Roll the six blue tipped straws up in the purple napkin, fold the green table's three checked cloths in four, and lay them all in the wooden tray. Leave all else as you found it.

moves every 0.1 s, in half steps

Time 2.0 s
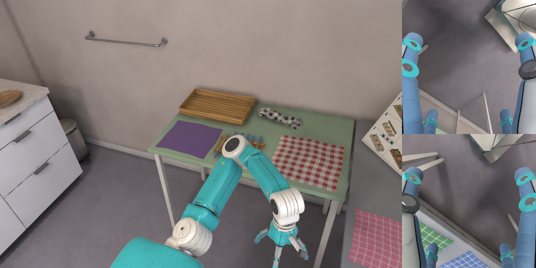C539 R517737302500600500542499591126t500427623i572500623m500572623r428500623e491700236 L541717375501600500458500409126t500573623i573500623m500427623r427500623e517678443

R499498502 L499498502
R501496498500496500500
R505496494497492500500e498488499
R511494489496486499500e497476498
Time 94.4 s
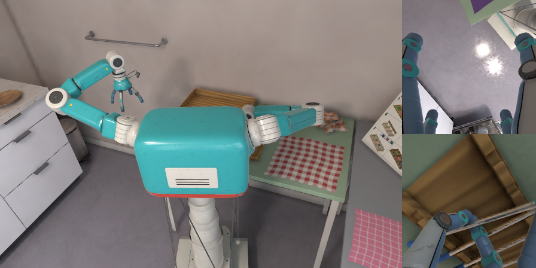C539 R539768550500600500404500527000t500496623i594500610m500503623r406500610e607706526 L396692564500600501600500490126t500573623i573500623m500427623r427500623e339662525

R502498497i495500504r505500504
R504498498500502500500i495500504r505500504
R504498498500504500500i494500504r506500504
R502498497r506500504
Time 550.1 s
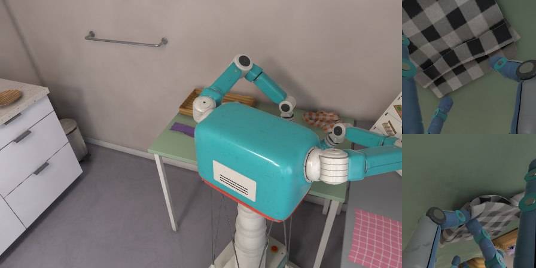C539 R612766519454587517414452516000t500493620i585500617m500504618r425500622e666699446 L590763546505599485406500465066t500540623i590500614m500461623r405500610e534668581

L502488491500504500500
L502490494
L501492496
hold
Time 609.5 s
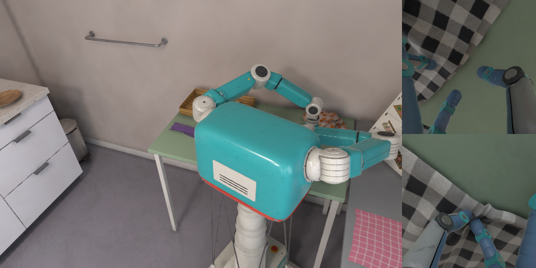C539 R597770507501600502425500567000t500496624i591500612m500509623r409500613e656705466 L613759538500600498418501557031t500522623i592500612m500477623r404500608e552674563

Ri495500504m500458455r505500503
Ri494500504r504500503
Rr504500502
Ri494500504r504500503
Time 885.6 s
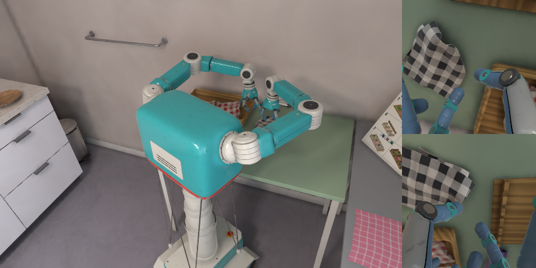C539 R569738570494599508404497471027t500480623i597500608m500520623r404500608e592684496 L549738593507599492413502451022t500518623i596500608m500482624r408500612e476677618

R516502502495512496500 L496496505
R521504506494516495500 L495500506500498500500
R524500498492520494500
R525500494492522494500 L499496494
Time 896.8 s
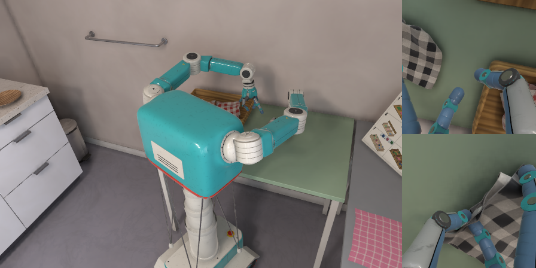C539 R602767579499600501427498569000t500495623i576500622m500507621r425500622e582700509 L549738595507599492414502450022t500518623i596500608m500482624r408500612e476677618

R523498490498494499500
R516496492498494499500
R512496494
R508496496
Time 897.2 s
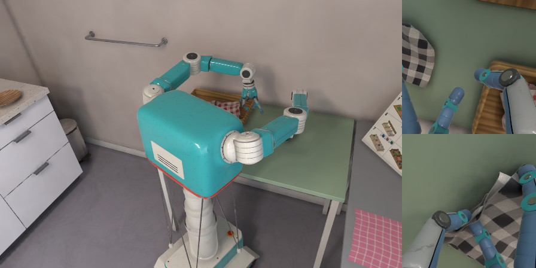C539 R606767577500600500425500566000t500495623i576500622m500507621r425500622e582700509 L549738595507599492414502450022t500518623i596500608m500482624r408500612e476677618

hold
hold
L501498498500504500500t500503500m500497500
L504498498501508498500
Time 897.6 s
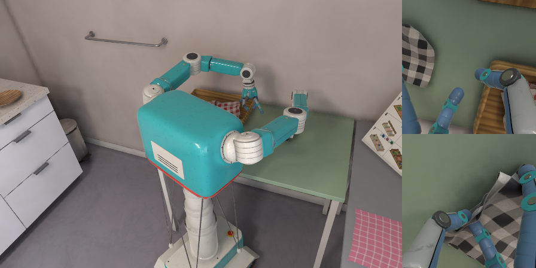C539 R606767577500600500425500566000t500495623i576500622m500507621r425500622e582700509 L549739595507599492413502451023t500519623i596500608m500482624r408500612e476677618

L505500496501512498500
L508502496502516497500m500498500
L511502496502518497500
L511502496502520497500
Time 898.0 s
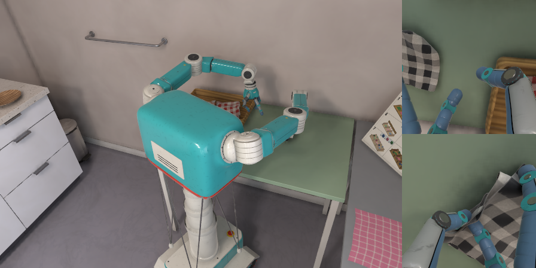C539 R606767577500600500425500566000t500495623i576500622m500507621r425500622e582700509 L552739594508599493407504463029t500521623i596500608m500479623r408500612e478678617

L511502496502522497500
L511502496502522497500
L511502496502522497500
L511502496501522496500
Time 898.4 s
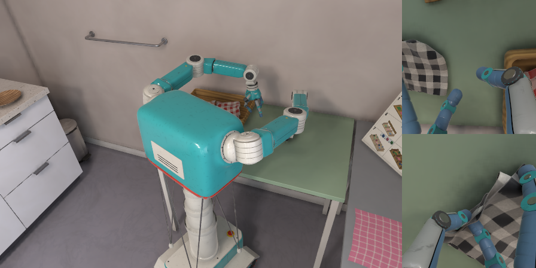C539 R606767577500600500425500566000t500495623i576500622m500507621r425500622e582700509 L554741593509599493402507479029t500521623i596500608m500479624r408500612e480680616

L511502496501520496500
L511502496502520497500
L512502494502522497500
L512502494502522497500
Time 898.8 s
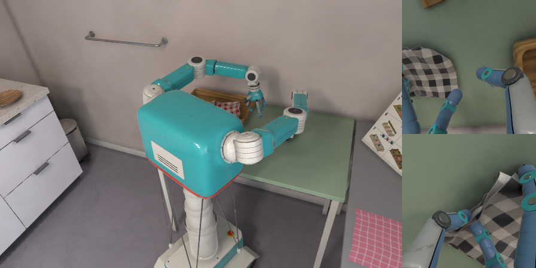C539 R606767577500600500425500566000t500495623i576500622m500507621r425500622e582700509 L557742593510599492401510496029t500521623i596500608m500479624r408500612e481681614

L511502496502522497500
L511504496502522497500
L511504496502520497500
L514506495502520497500
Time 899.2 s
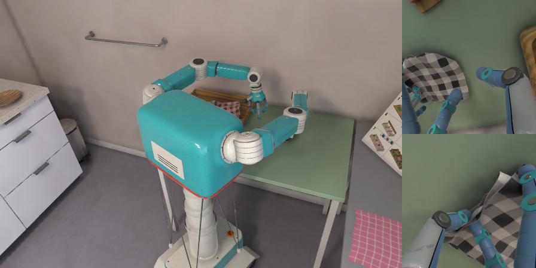C539 R606767577500600500425500566000t500495623i576500622m500507621r425500622e582700509 L560743592511599492401511510029t500521623i596500608m500479624r408500612e483683612

L517510498502522494500
L518514496502522494500e514508488
L518518496502520497500
L521520496502520497500
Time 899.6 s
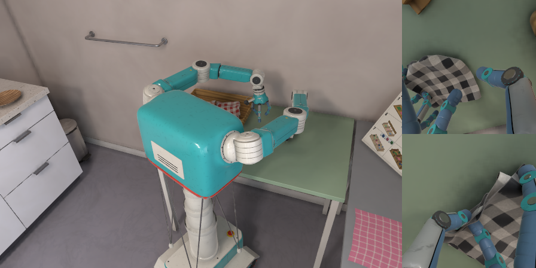C539 R606767577500600500425500566000t500495623i576500622m500507621r425500622e582700509 L564746591512599492405514526029t500521623i596500608m500479624r408500612e486685610

L524524496502522497500
L522522497502522497500
L522522497502520497500
L522522497502520494500
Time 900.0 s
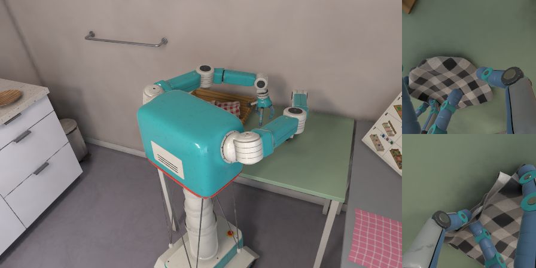C539 R606767577500600500425500566000t500495623i576500622m500507621r425500622e582700509 L570753591513599491411516544029t500521623i596500608m500479624r408500612e491689604

L521520496502520494500
L518518496502518497500
L514512498501514498500
L508508499501508498500
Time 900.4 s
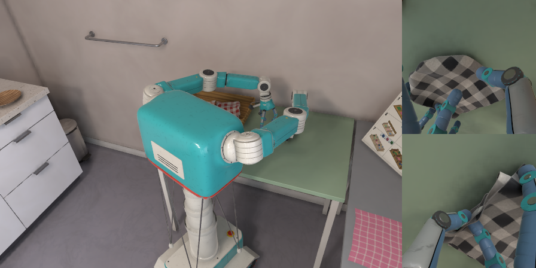C539 R606767577500600500425500566000t500495623i576500622m500507621r425500622e582700509 L573757590514599490417517554029t500521623i596500608m500479624r408500612e494693600

L504502498501504498500
hold
hold
hold
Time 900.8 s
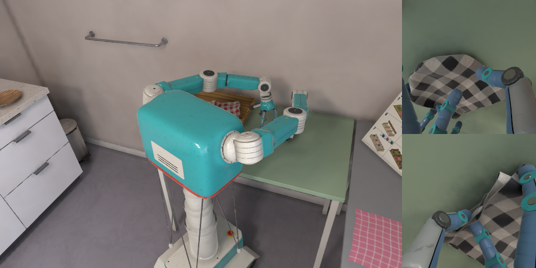C539 R606767577500600500425500566000t500495623i576500622m500507621r425500622e582700509 L574757590514598490418517555029t500521623i596500608m500479624r408500612e495694599

L498506499
L498514499
L500524500
L500532500
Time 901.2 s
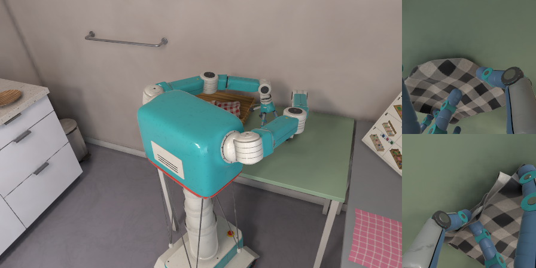C539 R606767577500600500425500566000t500495623i576500622m500507621r425500622e582700509 L574762590514598490418517555029t500521623i596500608m500479624r408500612e495696598

L498534499
L500532500
L500526500
L498518499
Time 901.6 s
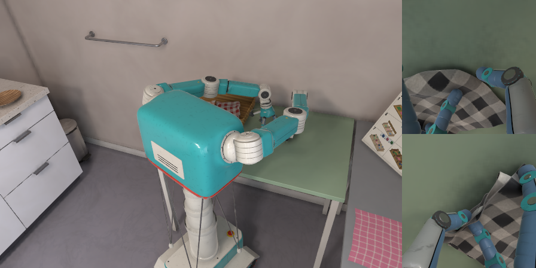C539 R606767577500600500425500566000t500495623i576500622m500507621r425500622e582700509 L574769591514598490418517555029t500521623i596500608m500479624r408500612e496700595

L498508499
hold
hold
hold
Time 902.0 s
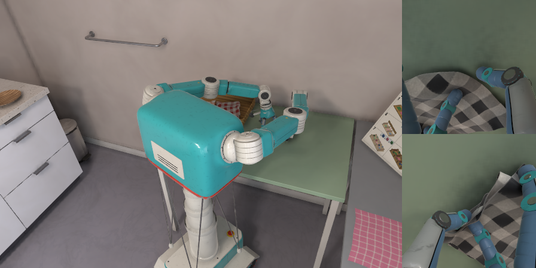C539 R606767577500600500425500566000t500495623i576500622m500507621r425500622e582700509 L574770591514599490418517555029t500521623i596500608m500479624r408500612e496701595

L500498497
L500500497
L498502499
L498502499
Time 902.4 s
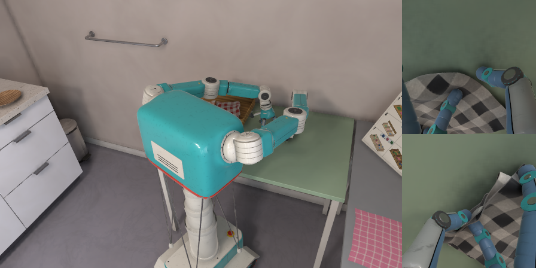C539 R606767577500600500425500566000t500495623i576500622m500507621r425500622e582700509 L574771590514599490418517555029t500521623i596500608m500479623r408500612e496701594

hold
L500502497
hold
hold
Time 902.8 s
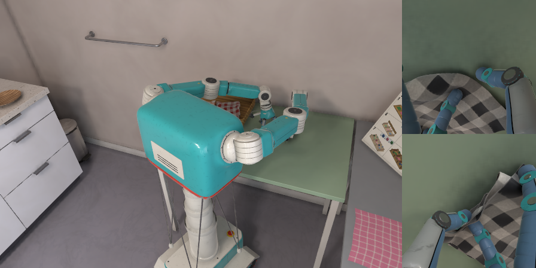C539 R606767577500600500425500566000t500495623i576500622m500507621r425500622e582700509 L574771590514599491418517555028t500520623i596500608m500479623r408500612e496702594

hold
L501500498t500496501m500506500
L502500497
L504500495t500496500m500506499
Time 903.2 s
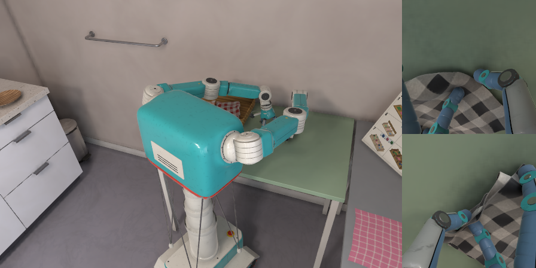C539 R606767577500600500425500566000t500495623i576500622m500507621r425500622e581700510 L575771590514599491418517555021t500517623i596500608m500482624r408500612e496702593

L505500494t500495500m500506499
L505500494t500495500m500506500
L504498495t500496500
L502498497t500499500m500501500
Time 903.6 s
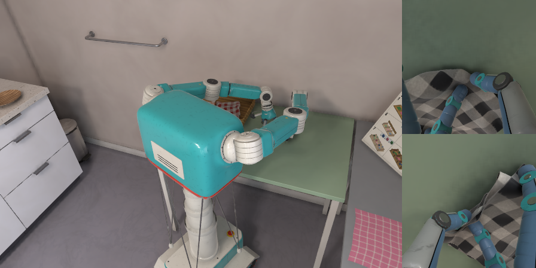C539 R606767577500600500425500566000t500495623i576500622m500507621r425500622e582700509 L576771589514599490418517555009t500511623i596500608m500489624r408500612e497702591

Lt500494497i498500502m500510495r497500497
L498500499t500488493i496500503m500518489r499500500
L498500499t500485491i495500504m500521486r503500502
L498500499i495500504m500516489r504500503
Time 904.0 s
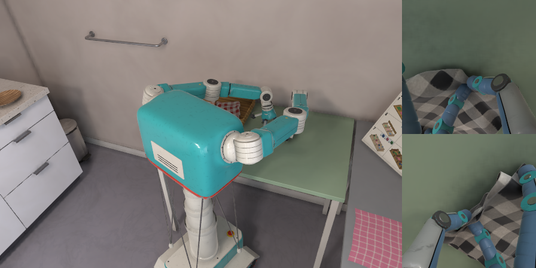C539 R606767577500600500425500566000t500495623i576500622m500507621r425500622e582700509 L576772589514598490418517555000t500506620i592500612m500495620r409500613e498702591

Lt500489494i495500504r505500504
L498502499i495500504r506500504
Li494500504
Li494500504m500517489
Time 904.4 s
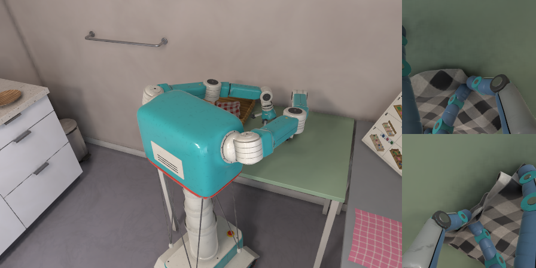C539 R606767577500600500425500566000t500495623i576500622m500507621r425500622e582700509 L576772589514598490418517555000t500506621i586500616m500495620r416500618e498702591

Li494500503m500516489r504500503
Li494500503r505500503
L498498499t500491494i494500503m500515490r503500502
L498496499i495500503m500514491r500500499
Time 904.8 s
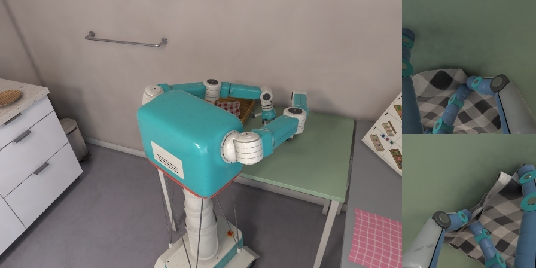C539 R606767577500600500425500566000t500495623i576500622m500507621r425500622e582700510 L576771589514598490418517555000t500506621i579500620m500495620r419500620e498702591

L500494497i496500502r500500499
L500486497r501500500
L500478497t500492495i498500501r504500502
L501472498r505500502
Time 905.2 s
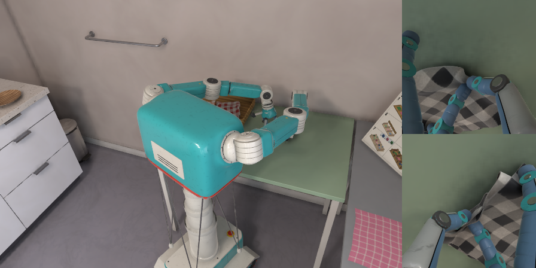C539 R606767577500600500425500566000t500495623i576500622m500507621r425500622e582700509 L576769589514599490418517555000t500506621i576500622m500495620r421500620e498701591

L501470498m500513492r504500502
L501468498
L501468498
L501470498m500512492
